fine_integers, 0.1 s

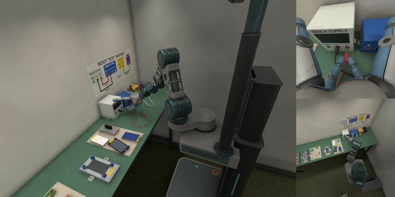R 612 17 63, 77 20 -60, -33 -68 -66, 128, tips 0 -126 136, 126 0 136, 0 21 160, -16 0 160. Base. Camera 6 752 635, 42 -76 -49, -89 -44 -9
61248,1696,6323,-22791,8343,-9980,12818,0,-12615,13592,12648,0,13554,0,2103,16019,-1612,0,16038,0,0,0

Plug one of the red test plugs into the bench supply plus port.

61648,1664,6314,-22791,8347,-9980,11373,0,-12597,13611,12645,0,13546,0,785,15431,-315,0,15445,-3,0,0
